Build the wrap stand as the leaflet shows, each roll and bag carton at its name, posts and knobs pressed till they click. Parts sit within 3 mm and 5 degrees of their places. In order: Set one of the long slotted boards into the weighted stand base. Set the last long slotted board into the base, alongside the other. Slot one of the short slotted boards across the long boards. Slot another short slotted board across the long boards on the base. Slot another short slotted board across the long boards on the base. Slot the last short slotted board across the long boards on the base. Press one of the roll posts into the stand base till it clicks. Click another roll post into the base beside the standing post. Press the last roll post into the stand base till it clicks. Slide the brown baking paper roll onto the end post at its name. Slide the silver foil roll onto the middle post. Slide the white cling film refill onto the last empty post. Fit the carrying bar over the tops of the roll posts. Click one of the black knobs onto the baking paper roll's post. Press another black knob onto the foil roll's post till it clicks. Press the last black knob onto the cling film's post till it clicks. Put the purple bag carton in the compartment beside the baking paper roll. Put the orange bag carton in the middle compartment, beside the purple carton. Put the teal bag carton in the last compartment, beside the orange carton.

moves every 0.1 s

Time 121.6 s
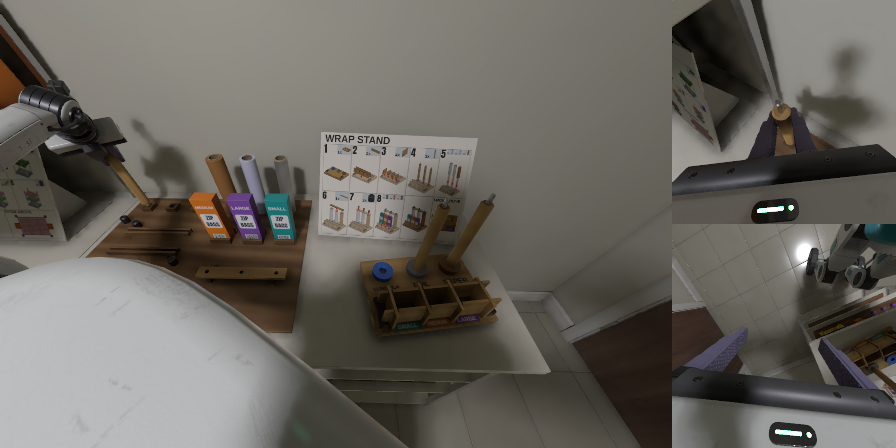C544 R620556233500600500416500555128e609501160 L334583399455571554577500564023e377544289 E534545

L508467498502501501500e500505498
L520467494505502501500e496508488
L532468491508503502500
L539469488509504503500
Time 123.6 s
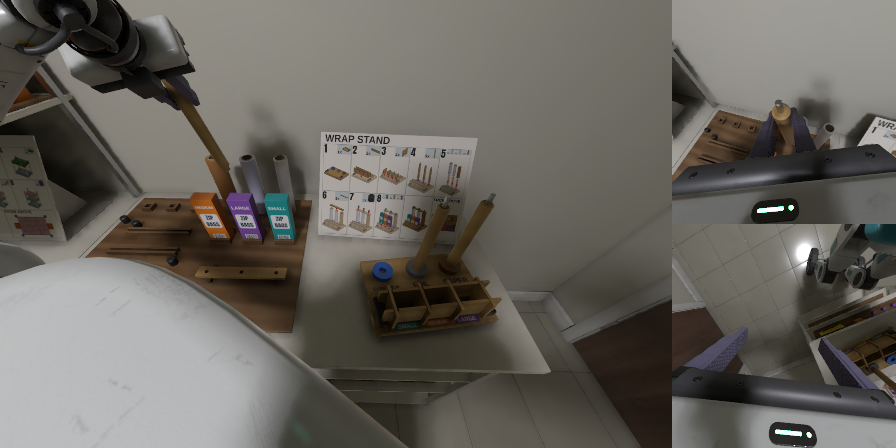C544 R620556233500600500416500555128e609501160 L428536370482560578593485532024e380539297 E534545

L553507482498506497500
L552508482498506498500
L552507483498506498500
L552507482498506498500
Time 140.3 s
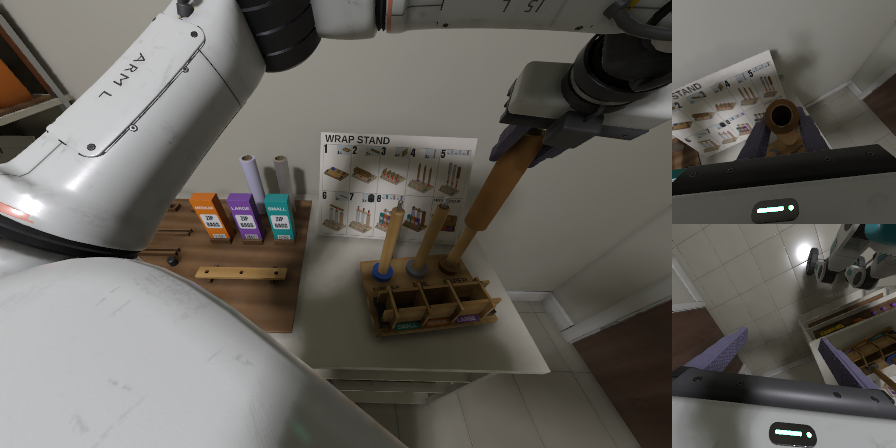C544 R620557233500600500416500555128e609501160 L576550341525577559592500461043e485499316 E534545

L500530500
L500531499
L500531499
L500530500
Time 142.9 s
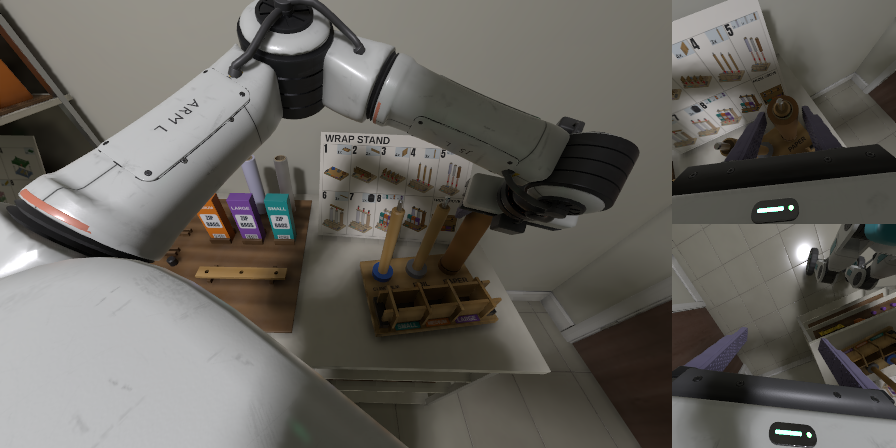C544 R620556233500600500416500555128e609501160 L574580336526576559592499461064e488512320 E534545

L491473479
L491472479
L489472483
L487472490
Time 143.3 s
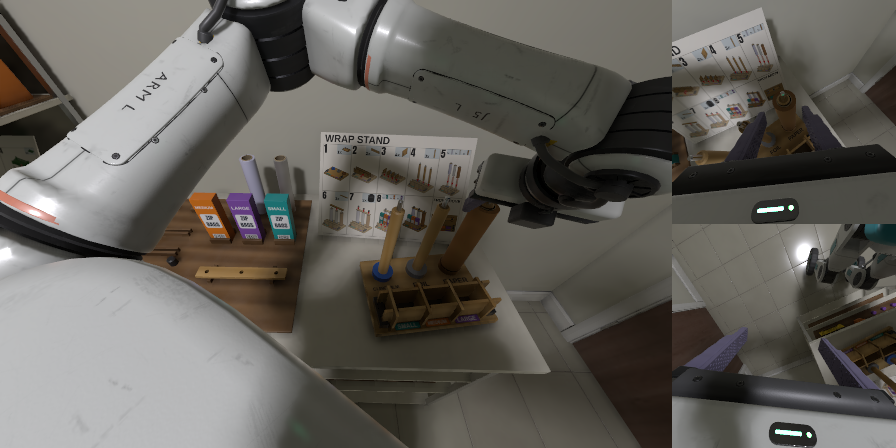C544 R620556233500600500416500555128e609501160 L569567328526576559592499461064e485504319 E534545

L480473501500498500495
L469476513500496501500
L461482521500496501500e463488511
L455489526500495500500e457492513
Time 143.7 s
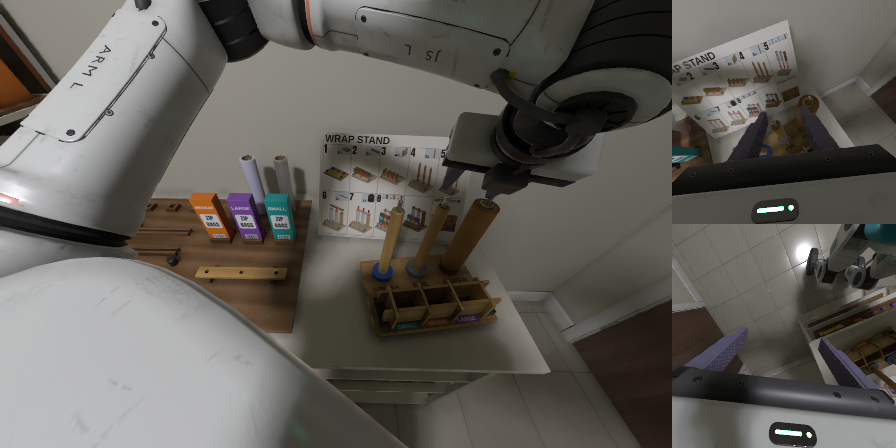C544 R620557233500600500416500555128e609501160 L555558334523576561594500465059e473498321 E534545

L452495527500494500500e455498514
L451501527500495501500e455503513
L451505527500495501500e454506511
L451508527500494501500e454509509
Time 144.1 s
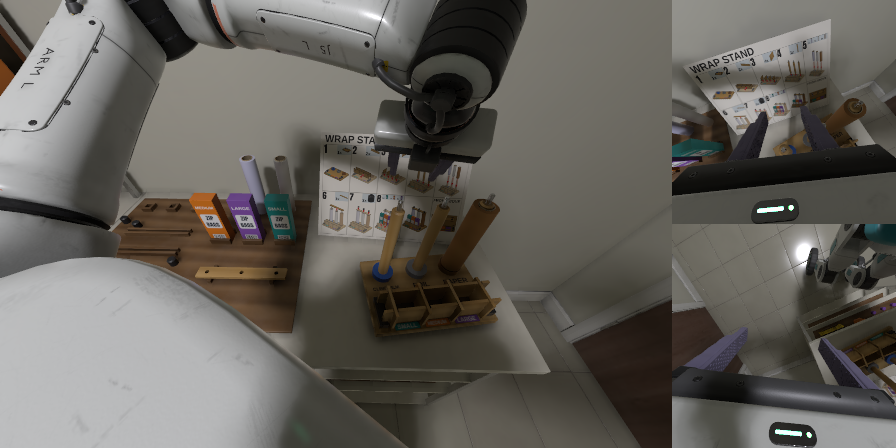C544 R620557233500600500416500555128e609501160 L536558344519576562596499472059e453499327 E534545

L451510527500494501500e455512506
L452511527500495501500e455513503
L452511527500495500500
L452511527500495500500
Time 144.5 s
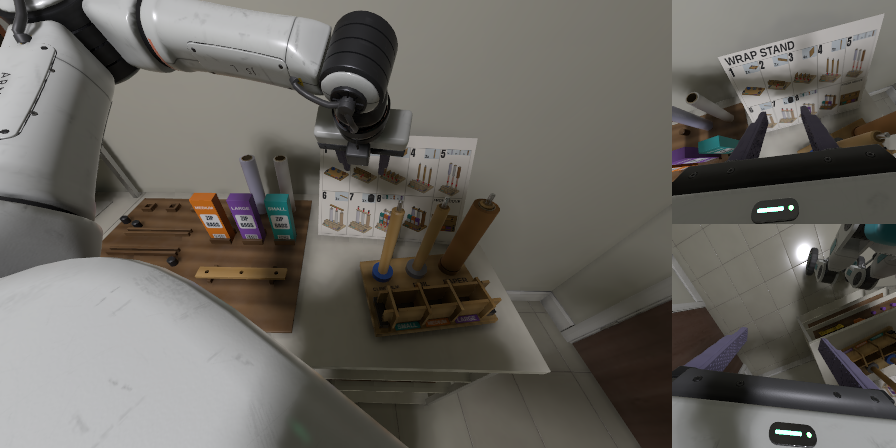C544 R620557233500600500416500555128e609501160 L514563356514576563598499479059e432506328 E534545

L452512526500495501500
L452512526500494501500
L452511526500494500500e459519488
L452511527500495500500
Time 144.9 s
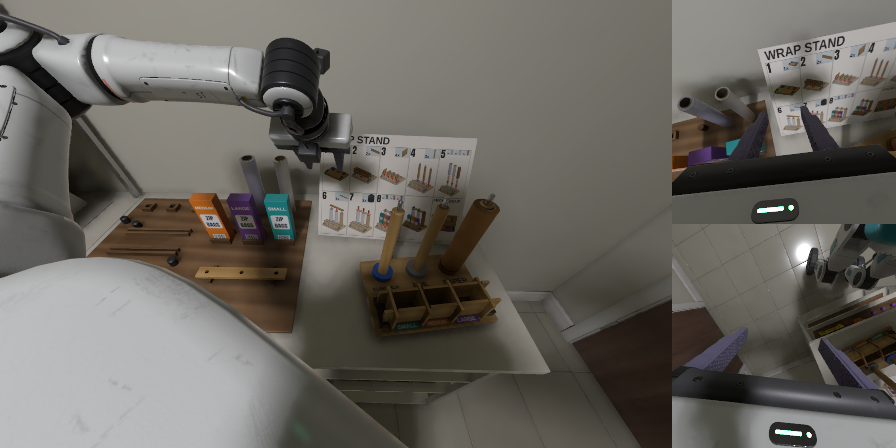C544 R620557233500600500416500555128e609501160 L490569368508577564599499488059e412515324 E534545

L452511527500495501500
L452512526500495501500
L453511526500495501500
L455510525501495500500
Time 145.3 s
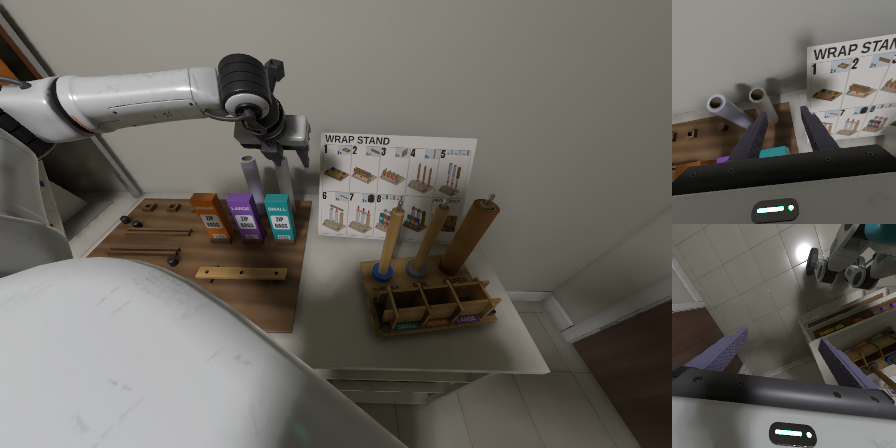C544 R620557233500600500416500555128e609501160 L469574380503577564600500495059e397526316 E534545

L462509521501495500500
L473507514
L485503509500498500500
hold
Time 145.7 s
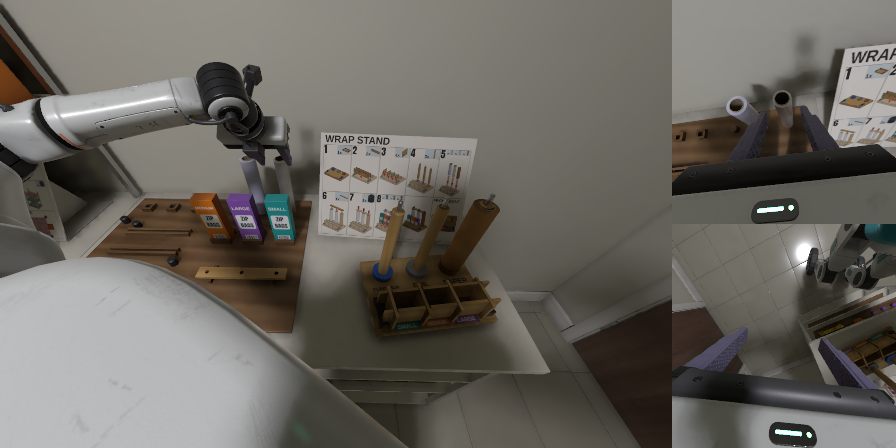C544 R620557233500600500416500555128e609501160 L459576385501577564600500499059e390532311 E534545

L499500500
hold
hold
L500506505500500500497
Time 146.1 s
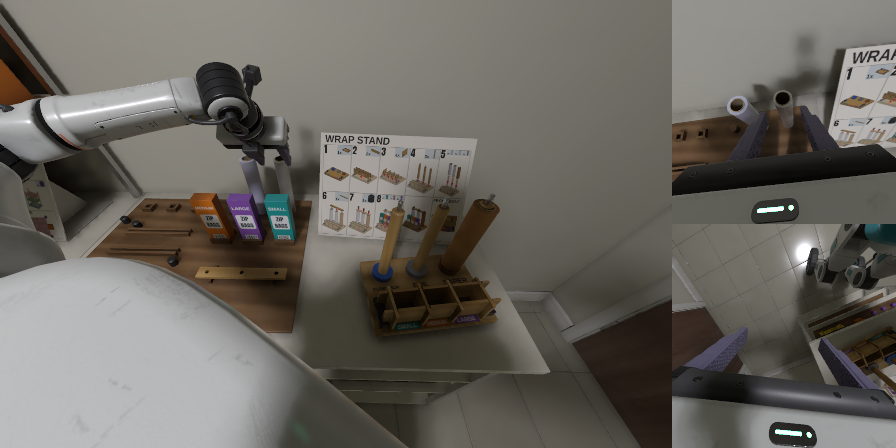C544 R620557233500600500416500555128e609501160 L459576385501576564600500499059e390532311 E534545

L500512510500500500496
L501515513
L501516514
L501517515500500500497
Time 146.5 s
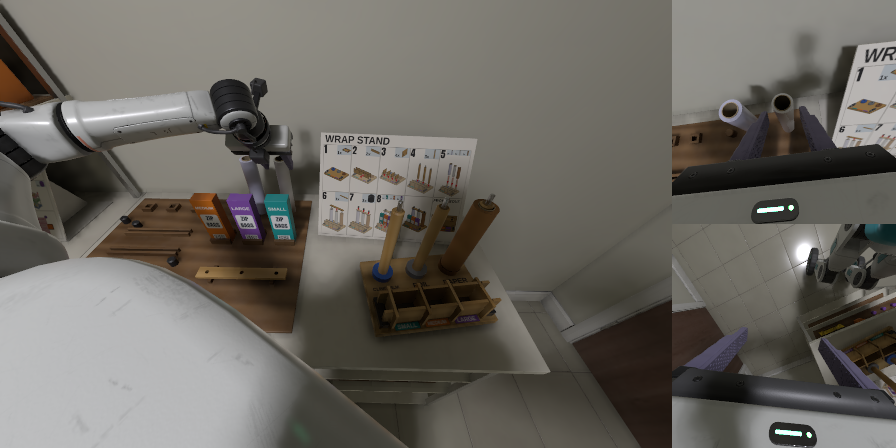C544 R620557233500600500416500555128e609501160 L459583391500577564600500499052e392532313 E534545

L500517515
L500518514500500500497e506497505
L501517514e507496506
L501514513501500500497e507498506
